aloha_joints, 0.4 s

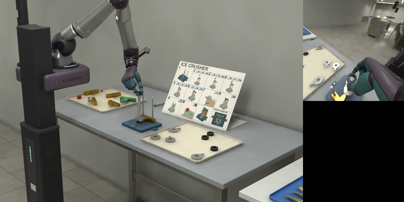R joints 56 51 45 120 105 -82 30, 317 -246 182, 14 -43 -89, -94 -33 1, 16, tips 16 26 124, 15 68 125, 7 45 63, -10 43 57, -22 41 51. Torso joints 861. Base. Camera -1142 -1862 813, 66 69 -30, 72 -69 0
[0.982, 0.894, 0.784, 2.092, 1.825, -1.427, 0.523, 0.16, 0.016, 0.026, 0.124, 0.015, 0.068, 0.125, 0.007, 0.045, 0.063, -0.010, 0.043, 0.057, -0.022, 0.041, 0.051, 0.861, 0.000, 0.000, 0.000]

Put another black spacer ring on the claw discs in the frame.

[0.949, 0.965, 0.737, 2.072, 1.781, -1.410, 0.567, 0.00, 0.017, 0.033, 0.123, 0.016, 0.062, 0.124, 0.007, 0.045, 0.063, -0.010, 0.043, 0.057, -0.021, 0.041, 0.052, 0.861, 0.000, 0.000, 0.000]
